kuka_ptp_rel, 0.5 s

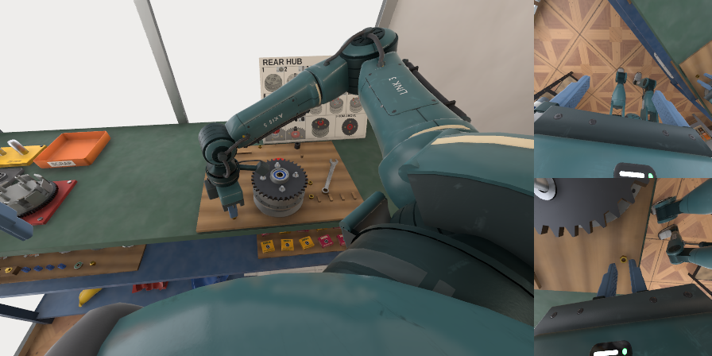R joints 101 42 -118 118 -92 68 -1, 386 -160 50, 0 0 -100, -97 26 0, 22. L joints 106 48 -82 116 -71 103 -109, 377 177 261, 0 0 -100, 0 -100 0, 110. Torso joints 405. Base. Head -38 47. Camera 92 -49 483, 54 -42 -73, -61 -79 0

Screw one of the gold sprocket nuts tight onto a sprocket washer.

R: PTP_REL {A1 -3.46, A2 -0.59, A3 -1.53, A4 -1.00, A5 -3.93, A6 -2.46, A7 0.50}
